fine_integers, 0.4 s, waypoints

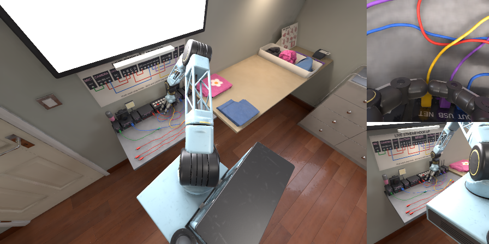R 679 -411 30, 4 0 -100, 11 99 1, 0, tips 0 -12 158, 30 113 166, 0 9 161, -30 113 166. Base. Camera -11 151 994, 41 -42 -81, -72 -69 0
67850,-41140,2954,1754,30985,76,0,0,-1231,15850,3034,11254,16629,0,888,16075,-3034,11342,16641,0,0,0

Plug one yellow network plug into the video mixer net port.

69076,-41116,2959,1690,30944,72,85,0,-425,15342,3034,10591,17040,0,-307,15370,-3034,11462,16567,61,0,0
